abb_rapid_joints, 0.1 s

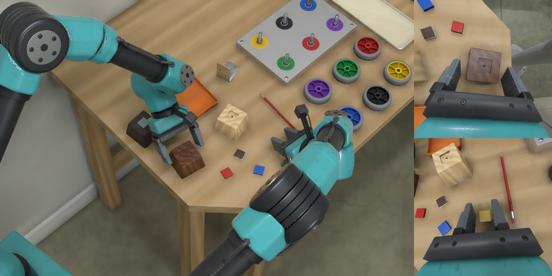R joints 4 52 79 46 49 67, 719 -151 28, 19 79 -59, 97 -24 -1, 33. L joints -13 44 103 31 46 62, 538 27 41, -22 -63 -75, -94 33 0, 82. Camera -90 -504 1461, 42 30 -86, 60 -80 1
T_ROB_R: MoveAbsJ [3.6,51.5,78.8,46.3,49.4,67.4], vmax, fine, tool0;
T_ROB_R: g_MoveTo 33.4;
T_ROB_L: MoveAbsJ [-13.1,44.1,102.8,31.3,46.4,61.6], vmax, fine, tool0;
T_ROB_L: g_MoveTo 82.0;

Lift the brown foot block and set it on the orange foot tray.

T_ROB_R: MoveAbsJ [3.9,52.1,78.7,46.5,49.2,66.9], vmax, fine, tool0;
T_ROB_L: MoveAbsJ [-12.6,45.4,102.7,31.7,45.5,60.3], vmax, fine, tool0;
